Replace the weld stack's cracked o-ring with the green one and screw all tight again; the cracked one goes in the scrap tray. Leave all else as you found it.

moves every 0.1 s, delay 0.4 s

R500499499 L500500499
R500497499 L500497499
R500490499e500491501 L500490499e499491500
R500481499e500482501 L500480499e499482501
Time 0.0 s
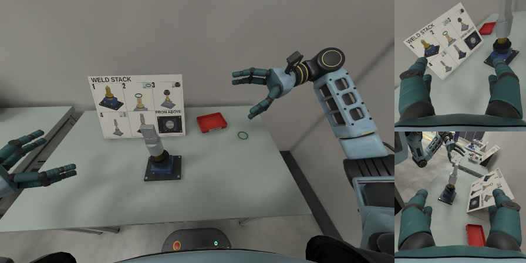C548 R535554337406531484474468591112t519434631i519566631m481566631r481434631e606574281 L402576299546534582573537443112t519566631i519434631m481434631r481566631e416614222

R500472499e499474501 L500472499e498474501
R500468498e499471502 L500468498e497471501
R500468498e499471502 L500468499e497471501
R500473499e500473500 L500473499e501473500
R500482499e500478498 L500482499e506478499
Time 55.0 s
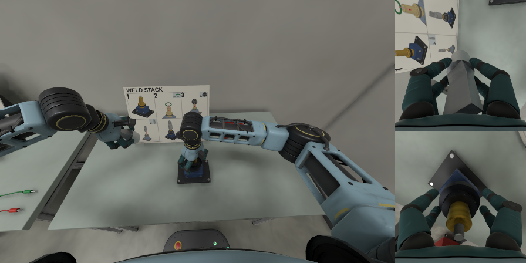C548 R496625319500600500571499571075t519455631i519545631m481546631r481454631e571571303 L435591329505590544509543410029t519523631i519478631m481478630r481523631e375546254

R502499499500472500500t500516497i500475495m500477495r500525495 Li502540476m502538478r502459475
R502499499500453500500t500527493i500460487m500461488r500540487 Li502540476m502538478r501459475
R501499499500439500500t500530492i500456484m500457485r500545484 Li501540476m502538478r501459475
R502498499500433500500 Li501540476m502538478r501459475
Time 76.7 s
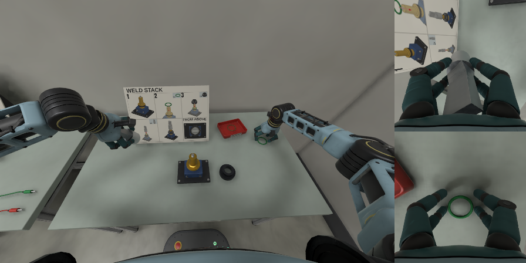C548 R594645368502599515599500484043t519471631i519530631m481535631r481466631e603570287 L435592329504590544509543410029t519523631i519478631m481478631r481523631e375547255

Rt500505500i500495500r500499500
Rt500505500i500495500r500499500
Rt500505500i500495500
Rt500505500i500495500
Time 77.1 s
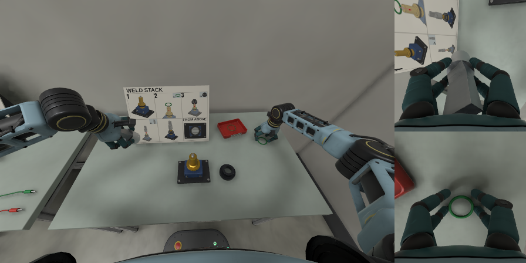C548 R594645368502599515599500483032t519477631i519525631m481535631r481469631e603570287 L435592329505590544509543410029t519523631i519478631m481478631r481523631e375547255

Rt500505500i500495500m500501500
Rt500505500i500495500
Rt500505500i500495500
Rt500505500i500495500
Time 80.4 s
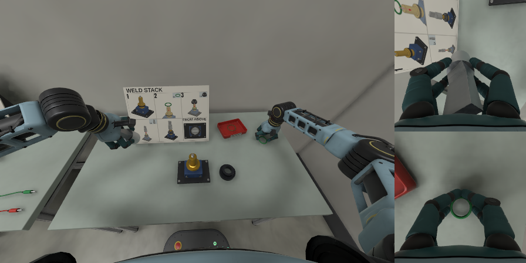C548 R594643368502599516599500484000t519496631i519509631m481531631r481472631e604568286 L435591328504590544509543410029t519523631i519478631m481478631r481523631e374546254

R500487499m500499500
hold
hold
hold
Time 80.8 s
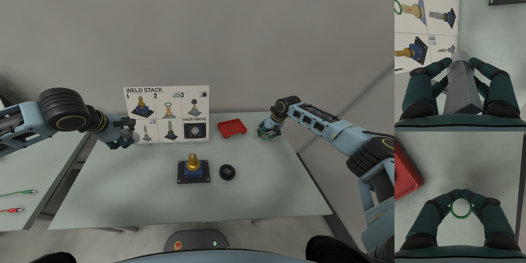C548 R594634368502599516599500484000t519495631i519509631m481531631r481472631e606565285 L435591329504590544509543410029t519523631i519478631m481478631r481523631e374546254

Rm500498500
Rt500502500
R500497499
R500485499r500501500
R498471498
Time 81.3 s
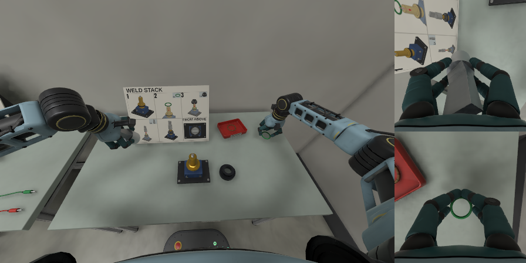C548 R594633368502599516599500484000t519495631i519508631m481532631r481472630e606564285 L435591329504590544509543410029t519523631i519478631m481478631r481523631e374546254

R487460492500496500500
R472458485499491500500
R455463477499486499500t500502499
R442472472498482499500r500502500e503491498
R434478468498479500500e500494501
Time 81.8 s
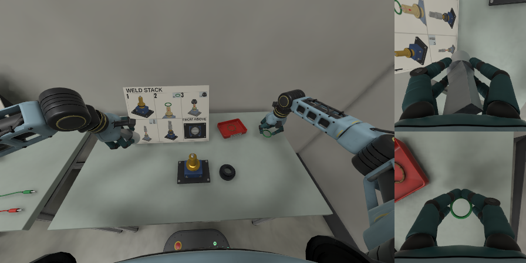C548 R593626368502599516599500484000t519495631i519508631m481532631r481472631e607562284 L435591328504590544509543410029t519523631i519478631m481478631r481523631e374546254

R430482466498478500500e496496505
R429484465498477501500e492498509
R429484465498477501500e488498513
R429484464498477501500e484497517
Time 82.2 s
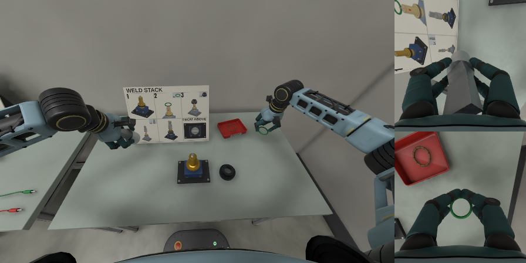C548 R576616360501599515600499502000t519495631i519508631m481532631r481471631e609559283 L435591329504590544509543410029t519523631i519478631m481478631r481523631e374546254

R428484465499477501500
R428484464499477501500
R428484465499478501500
R428484465499478501500t500502499
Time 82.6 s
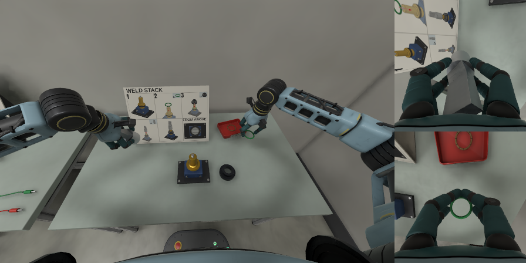C548 R552610349497599514596499528000t519495631i519508631m481532631r481471631e607558286 L435592329504590544509543410029t519523631i519478631m481478631r481523631e374547255

R428484465500477501500
R429484464500477501500e459496525
R430484465500477501500e454494524
R432485466501478502500e453493521
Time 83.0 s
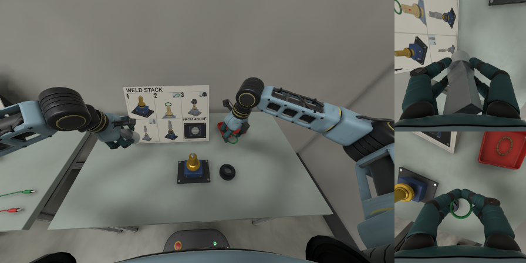C548 R529605338493599512586500551000t519495631i519508631m481532631r481471631e598557293 L435591329504590544509543410029t519523631i519478631m481478631r481523631e375546255

R437489468501480502500e451494518
R453500476501485502500
R472511484500491501500
R488513492
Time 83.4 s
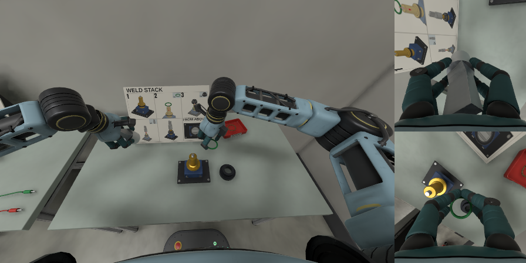C548 R505600327490599510570500572000t519495631i519508631m481532631r481471631e584556302 L435592329504590544509543410029t519523631i519478631m481478631r481523631e375547254

R497509496500498501500
hold
hold
hold
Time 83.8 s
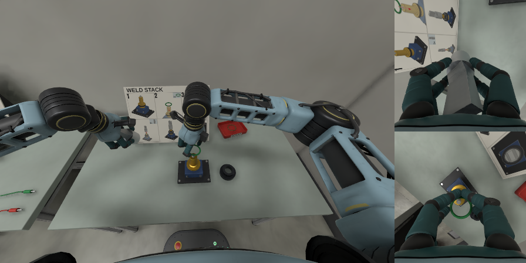C548 R492601321488599509559500580000t519495631i519508631m481532631r481471631e574556305 L435591329505590544509543410029t519523631i519478631m481478631r481523631e375546255

hold
hold
R502499499
R503500499
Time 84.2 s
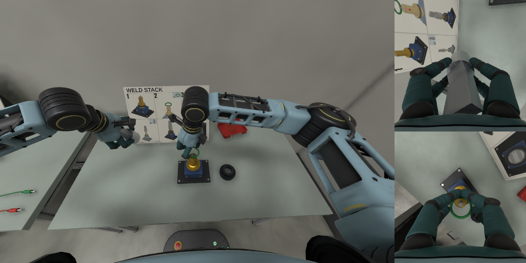C548 R492602321487599509559500581000t519495631i519508631m481532631r481471631e574556305 L435591329505590544509543410029t519523631i519478631m481478631r481523631e375546254

hold
hold
hold
R501499499
hold
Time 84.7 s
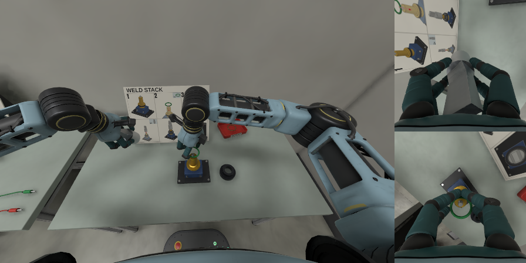C548 R492602321487599509559500581000t519495631i519508631m481532631r481471631e574557305 L435591329505590544509543410029t519523631i519478631m481478631r481523631e375546254

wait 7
R501501499
R501504498
R501514498
R501525498
R502537499
R502543499
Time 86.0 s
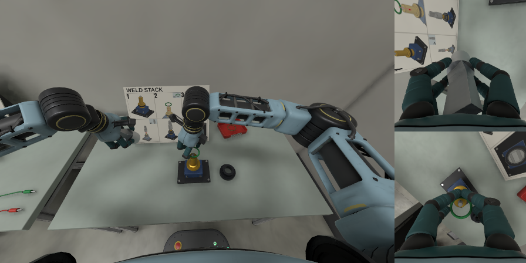C548 R492603321487599509559500581000t519495631i519508631m481532631r481471631e574557305 L435591329505590544509543410029t519523631i519478631m481478631r481523631e375546254

R502542499
R501537498
R501524498
hold
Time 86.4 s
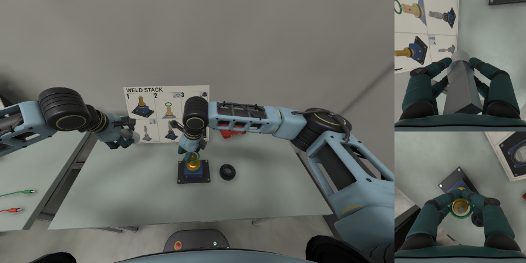C548 R492613321488599509559500581000t519495631i519508631m481532631r481471631e575562304 L435591329505590544509543410029t519523631i519478631m481478631r481523631e375546254

hold
hold
R501501499
R501500499t500497501i500502500m500501500r500498500
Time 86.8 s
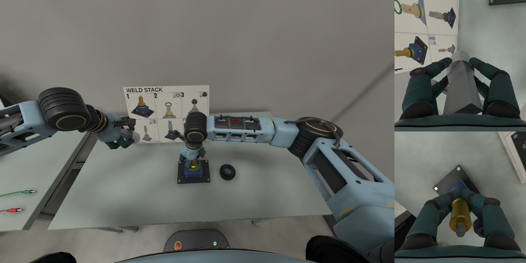C548 R492623321487599509559500581000t519495631i519508631m481531631r481473631e575566303 L435591329505590544509543410029t519523631i519478631m481478631r481523631e375546254

Rt500479503i500519502m500508501r500490501
R501499499t500467502i500535501m500515501r500481501
R501497499t500466500i500536500m500515500r500480501
R502487499500500499500t500475497i500525498r500483499
R503476498499500498500i500512498r500493499e499487503
R506465496497500495500e495480505
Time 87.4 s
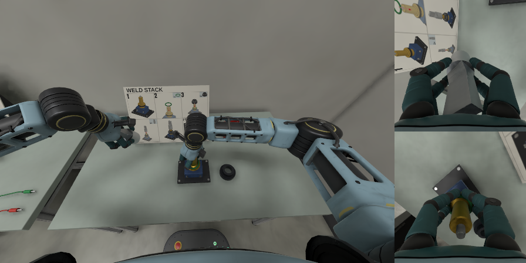C548 R492623321487599509559500581018t519483633i519518632m481535631r481470631e575566303 L435591329505590544509543410029t519523631i519478631m481478631r481523631e375546255

R508460495494500492500e492477506
R509461494493500491500
R508465495493500491500
R506476496
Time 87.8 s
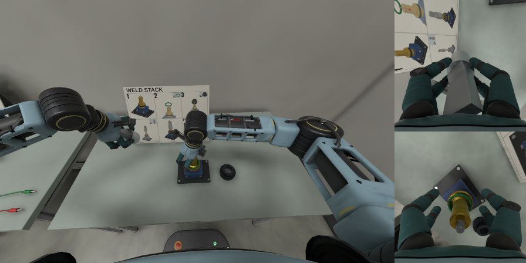C548 R493619321489599509559500581079t519453631i519547631m481547631r481452631e574563304 L435591329505590544509543410029t519523631i519478631m481478631r481523631e375546254

hold
hold
hold
hold
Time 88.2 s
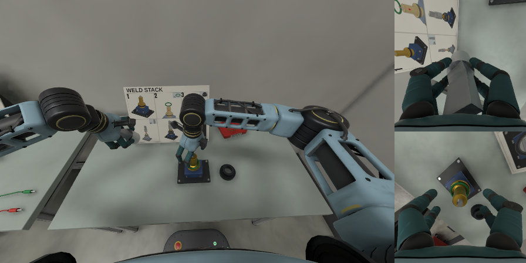C548 R495606319498600501559500581080t519452631i519548631m481547631r481452631e571557305 L435591329505590544509543410029t519523631i519478631m481478631r481523631e375546254

R509499499500487500500
R517499499500472500500
R527499498500455500500
R533499497500445500500
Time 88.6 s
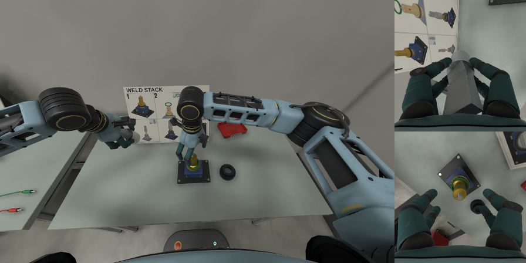C548 R496604319500600500559500581080t519452631i519548631m481548631r481452631e571556305 L435591329505590544509543410029t519523631i519478631m481478631r481523631e375546255

R536498497500439500500e533496490
R537498497500437499500e532495489
R537498498500436499500e533496487
R537499497500436499500e530498486
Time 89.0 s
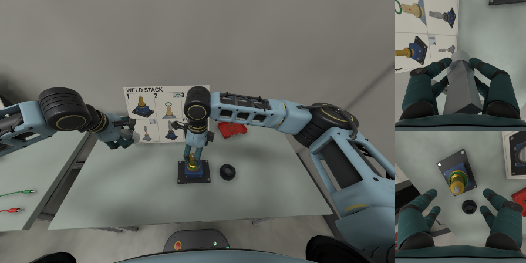C548 R503604319499600500521500598080t519452631i519548631m481548631r481452631e578556304 L435591329505590544509543410029t519523631i519478631m481478631r481523631e375546254

R537500497500436499500e531499484
R537502497500436499500e530498483
R537505498500436499500e531498481
R537510498499437499500
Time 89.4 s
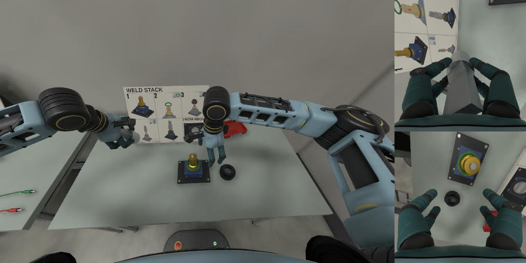C548 R514604318500600501450499587080t519452631i519548631m481548631r481452631e589555299 L435591329505590544509543410029t519523631i519478631m481478631r481523631e375546254

R536520497499438499500
R533532497499443499500
R523545498500459500500
R514553498500477500500
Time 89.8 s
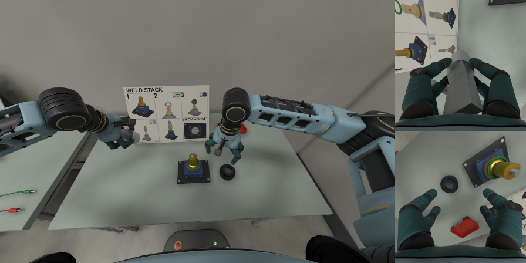C548 R526605318500600501405499531080t519452631i519548631m481548631r481452631e599555293 L435591329505590544509543410029t519523631i519478631m481478631r481523631e375546254

R506552498
R502545498
R500530499501499500500
hold
